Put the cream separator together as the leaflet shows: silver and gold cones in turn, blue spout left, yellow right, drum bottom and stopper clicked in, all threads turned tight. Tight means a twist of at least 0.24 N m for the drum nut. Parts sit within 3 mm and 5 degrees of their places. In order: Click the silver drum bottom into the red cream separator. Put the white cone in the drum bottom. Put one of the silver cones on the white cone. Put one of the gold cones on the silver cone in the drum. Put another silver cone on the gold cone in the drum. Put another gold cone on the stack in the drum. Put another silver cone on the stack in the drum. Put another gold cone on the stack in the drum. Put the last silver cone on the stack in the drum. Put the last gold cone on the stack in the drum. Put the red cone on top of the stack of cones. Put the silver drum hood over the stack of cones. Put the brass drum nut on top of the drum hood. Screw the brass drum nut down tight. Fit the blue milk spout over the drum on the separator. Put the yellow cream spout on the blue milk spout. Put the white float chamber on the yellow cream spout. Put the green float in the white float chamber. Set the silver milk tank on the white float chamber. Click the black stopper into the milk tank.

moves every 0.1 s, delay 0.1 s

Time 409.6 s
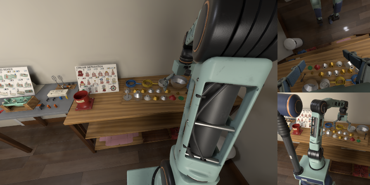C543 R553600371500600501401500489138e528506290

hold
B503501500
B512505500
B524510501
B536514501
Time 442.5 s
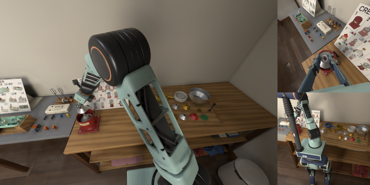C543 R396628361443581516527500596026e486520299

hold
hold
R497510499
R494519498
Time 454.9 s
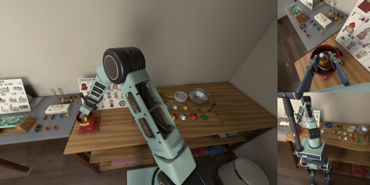C543 R394652361443581516527500596040e485532315

R501488500
R502475501
R507461502
R514455504
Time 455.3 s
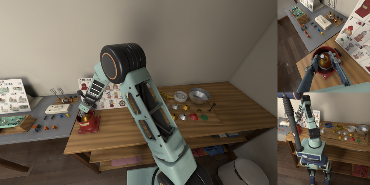C543 R396642361443581516527500596040e486526309

R526456508
R536464510
R544475513
R548487513
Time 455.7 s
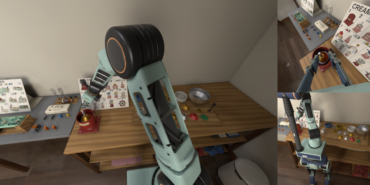C543 R410626365443580516527500596040e496516301

R551496514
R552502514
R552508515
R551511515
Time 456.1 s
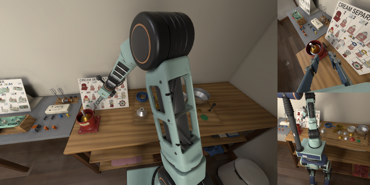C543 R433626372443580516527500596040e507514303

R550513514
R550515513
R550515514
R551516514
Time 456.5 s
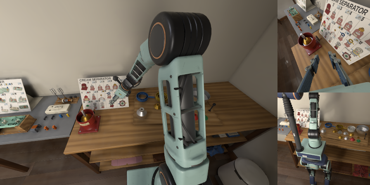C543 R455632378443580516527500596040e516515307

R550515514
R549515514
R549515514
R549515514
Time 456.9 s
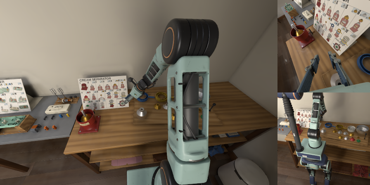C543 R476639384443581516527500596040e524518313

R550515514
R550515514
R550514514
R550514514
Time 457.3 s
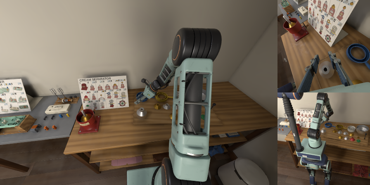C543 R498645390443581516527500596040e533524320

R550515514
R550515514
R551515514
R550515514
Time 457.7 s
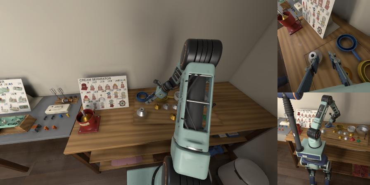C543 R520652397443581516527500596040e542532327

R550517514
R549517514
R550518514
R549519514
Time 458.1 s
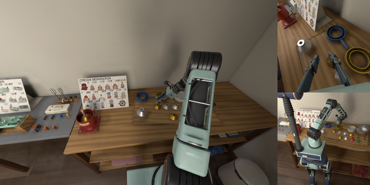C543 R542659403443581515527500596040e553544333

R547521514
R544523512
R532521509
R519518505
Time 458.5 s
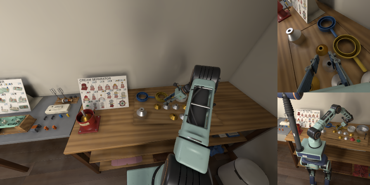C543 R560668408443581515527501596040e562560337

R507510503
R502504501
hold
hold
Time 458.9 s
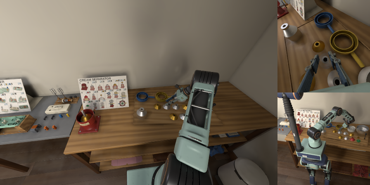C543 R562671408443581516527500596040e564562337

R501504500500500500492
R502508500
R502509500
R501506500
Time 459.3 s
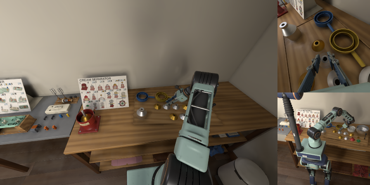C543 R563674408443581516527500596032e565565338

R500504500
hold
hold
R500500500500500500491
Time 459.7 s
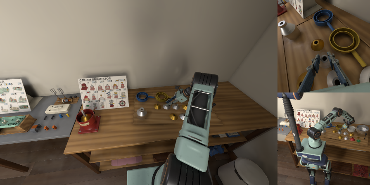C543 R563675408443581516527500596032e565565338

hold
hold
hold
hold
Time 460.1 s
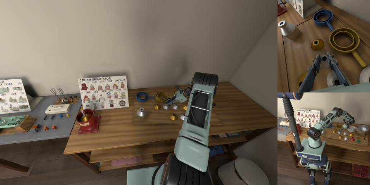C543 R563675408443581516527500596027e565565338

R500500500500500500494
hold
hold
R498488499
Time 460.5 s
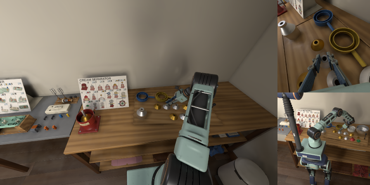C543 R563675408443581516527500596026e565565338

R494475498
R485463496
R475459493
R465461491
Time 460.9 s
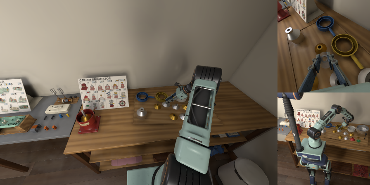C543 R557661407444581517527499596026e560552334

R458466488
R454473487
R452477486
R449481486
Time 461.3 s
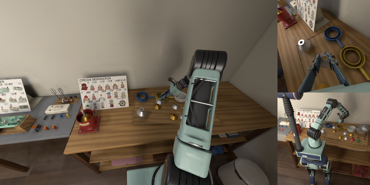C543 R537648401444581516527499596026e549536328

R448483486
R449486486
R449487486
R448489485
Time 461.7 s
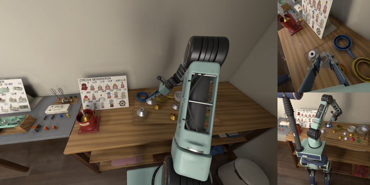C543 R515642395443581516527500596026e539525321

R447489485
R448489485
R449489486
R448489486
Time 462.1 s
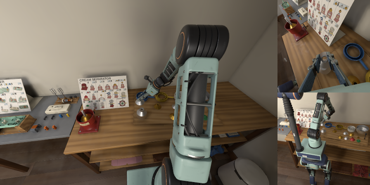C543 R492637388443581516527500596026e529519314

R448489485
R448489485
R449489486
R449489486
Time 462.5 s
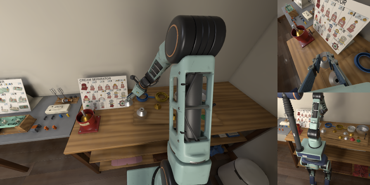C543 R469632382443581516527500596026e521515308

R448489486500500500500
R448489485
R448489486
R448489486
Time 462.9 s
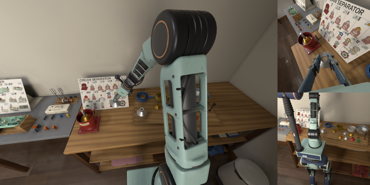C543 R446628375444581516527500596026e513513304

R448490486
R448491486
R448492486
R448493485
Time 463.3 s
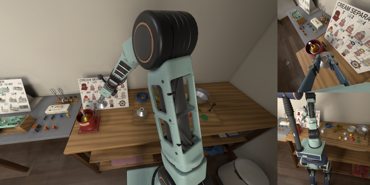C543 R423624369444581516527500596026e503514301

R448495485
R449501486
R451506487
R464512491
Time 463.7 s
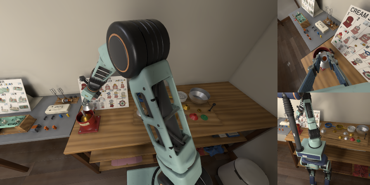C543 R401624363444581516527500596026e492518300

R480515494
R493510498
hold
R501500500
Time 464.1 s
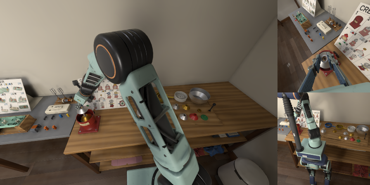C543 R396628361443581516527500596026e488520301

hold
R500502500
R497509500
R495517500
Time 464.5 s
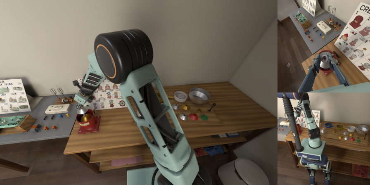C543 R395630361443581516527500596026e487521302

R495520500
R497518500
R500516499
R500517500
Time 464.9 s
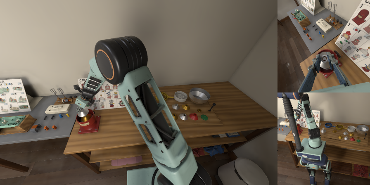C543 R394638361443581516527500596026e486525306

R500523500
R500528500
R501524500
R501516500
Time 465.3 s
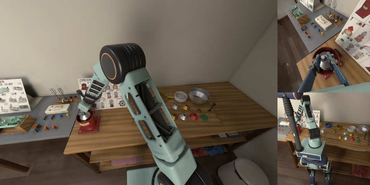C543 R394648361443581516527500596026e485530313

R500507500
R500503500
hold
hold
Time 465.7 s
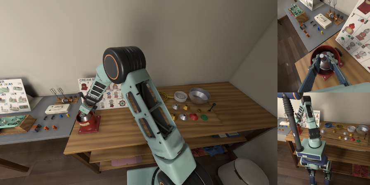C543 R394650361443581516527500596026e485532315

R500500500500500500513
hold
hold
hold
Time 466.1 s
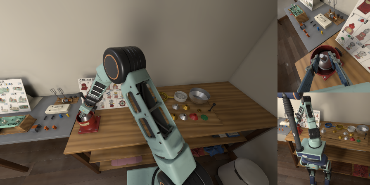C543 R394650361443581516527500596040e485532315

hold
hold
R500488500
R501475500
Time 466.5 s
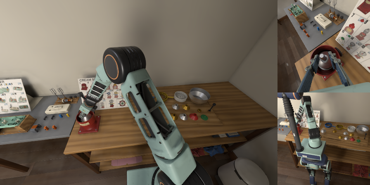C543 R394649361443581516527500596040e485531313

R507463502
R516459505
R530470510
R543487513
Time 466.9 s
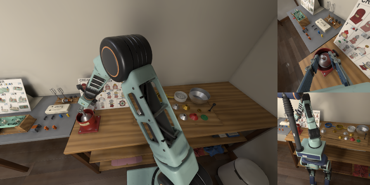C543 R401633363443581516527500596040e491521306

R550503517
R550510517
R549512516
R550512515
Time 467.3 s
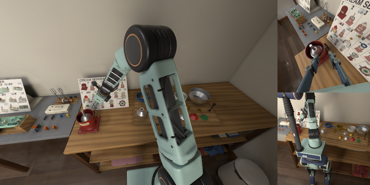C543 R423636370443581516527500596040e504519310

R550512515
R550512515
R550512516
R550512516
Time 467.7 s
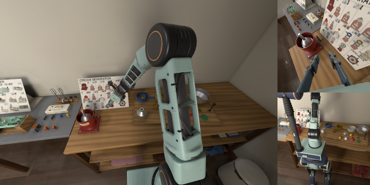C543 R445641377443581516527500596040e516520315

R550512516
R549512516
R550512516
R550512516
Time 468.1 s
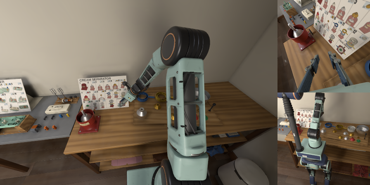C543 R467646385443581516527500596040e526523320

R549512516
R550512517
R550513516
R550512516
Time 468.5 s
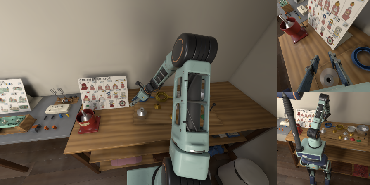C543 R488652392443581516527500596040e535528324

R550512516
R550512516
R550512516
R550512516
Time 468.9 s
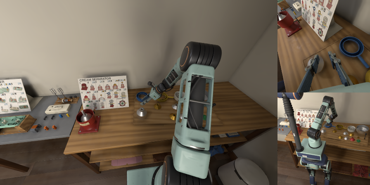C543 R510657399443581516527500596040e544535329

R550512517
R549513516
R547517515
R542521514
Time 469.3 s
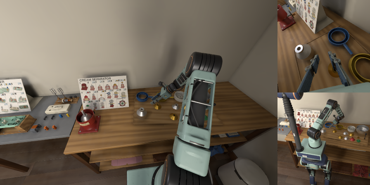C543 R532663406443581515527500596040e553546334

R529522509
R515520505
R505512502
R501504501
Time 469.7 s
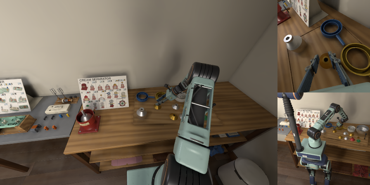C543 R540671408443581515527500596040e558555337

hold
hold
R500505500500500500492
R501509501
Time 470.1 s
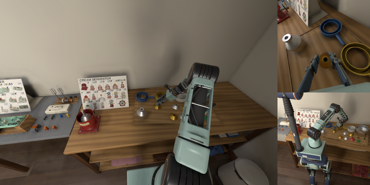C543 R540672408443581516527500596039e558555337

R502509501
R501506500
R500504499
hold
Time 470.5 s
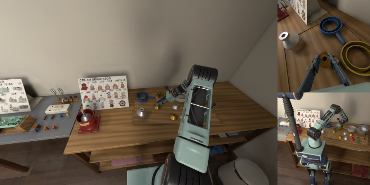C543 R541675408443581516527500596032e559557338

hold
R500500500500500500491
hold
hold
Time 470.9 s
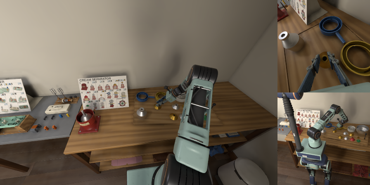C543 R541675408443581516527500596032e559557338

hold
hold
hold
hold
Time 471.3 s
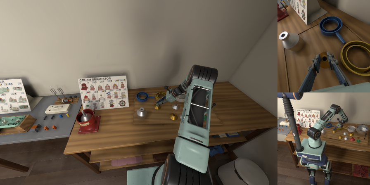C543 R541675408443581516527500596027e559557338

hold
R500501500500500500494
hold
hold
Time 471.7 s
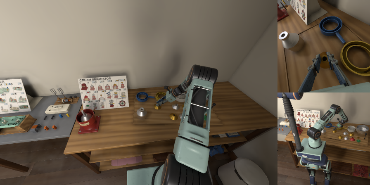C543 R541675408443581516527500596026e559557338

R498488500
R495475499
R486461496
R476457492
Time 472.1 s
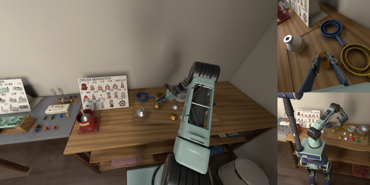C543 R538665407444581516527500596026e556549335

R465459489
R458467486
R453474485
R451479484
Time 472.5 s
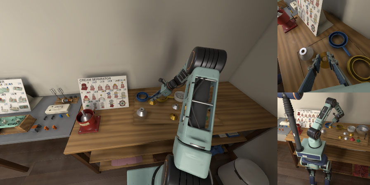C543 R521650402444581516527499596026e547534327

R448483484
R448486483
R449488483
R448488483
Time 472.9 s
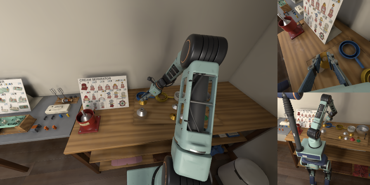C543 R498644394444581516527500596026e537525321

R448487484
R448487484
R448488483
R448488483
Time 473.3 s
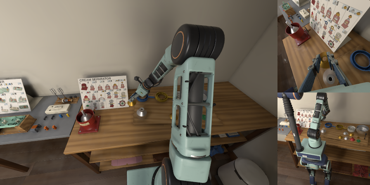C543 R475638387443581516527500596026e527519315

R448487483
R448487484
R448488483
R448488483
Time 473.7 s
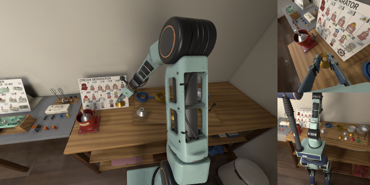C543 R452633380443581516527500596026e518516310

R448487483
R448487484
R448487484
R448487484
